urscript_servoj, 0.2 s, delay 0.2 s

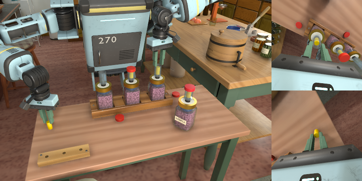R joints 102 71 -98 115 -102 74 -112, 416 -371 45, 1 -1 -100, -38 -93 0, 17. L joints 145 38 -113 132 107 -72 102, 350 141 217, 1 -1 -100, 27 -96 1, 27. Torso joints 438. Base. Camera 1166 -198 627, -81 23 -54, 27 96 0
servoj([1.7792, 1.2422, -1.7186, 1.9992, -1.7824, 1.2950, -1.9601]) # right
rq_move(215) # right
servoj([2.5285, 0.6669, -1.9753, 2.2969, 1.8670, -1.2544, 1.7728]) # left
rq_move(193) # left
set_torso([0.438])
set_base([0.000, 0.000, 0.0000])

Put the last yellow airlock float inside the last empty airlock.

servoj([1.8099, 1.2510, -1.6966, 2.0298, -1.7560, 1.3407, -1.9477]) # right
rq_move(237) # right
servoj([2.5656, 0.6720, -1.9643, 2.2847, 1.9245, -1.2753, 1.7537]) # left
